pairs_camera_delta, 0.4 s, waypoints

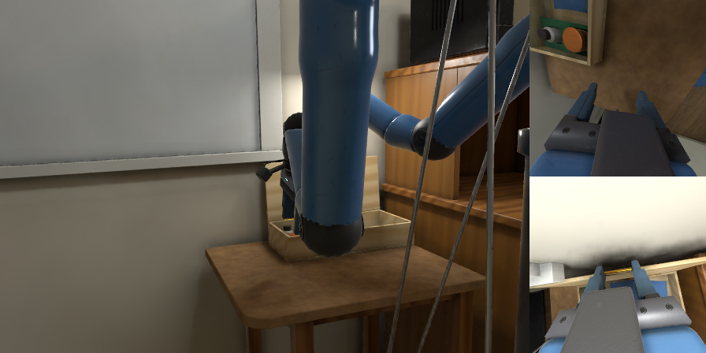R 181 -73 1311, -15 72 67, 95 -7 29, 50. L 70 105 1002, -4 93 36, 29 36 -89, 72. Base. Camera 1107, -3 -99 -14

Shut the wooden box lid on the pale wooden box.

R: position x=+10 y=+4 z=-30 rotation rx=+0.1 ry=+0.1 rz=-0.1 grip=-10 | L: position x=+0 y=+0 z=+0 | base forward=+0 left=+0 turn_left=+0.0
